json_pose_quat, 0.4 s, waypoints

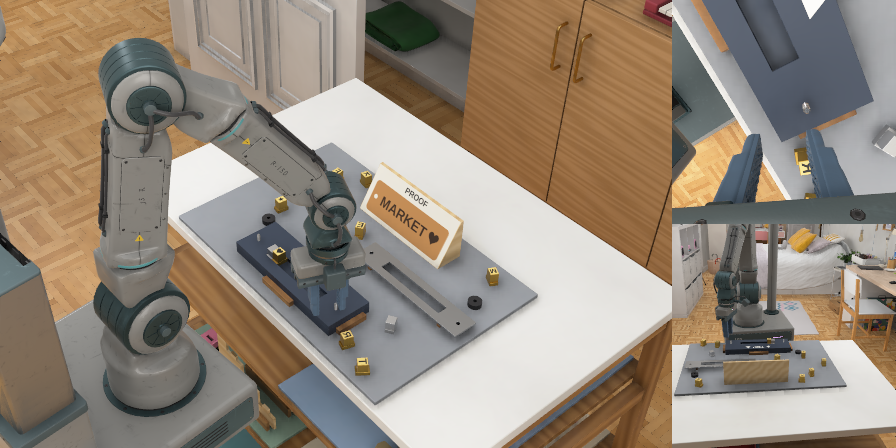R 328 -125 73, 0 1 -100, 89 -45 -1, 34. Camera -438 -921 1218, 53 54 -66, 71 -70 0
{"arm": {"position": [0.328, -0.125, 0.073], "rotation": [0.005, -0.853, -0.523, -0.003], "gripper": 0.034}}

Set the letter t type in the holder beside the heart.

{"arm": {"position": [0.304, -0.226, 0.060], "rotation": [0.000, -0.906, -0.423, 0.002]}}
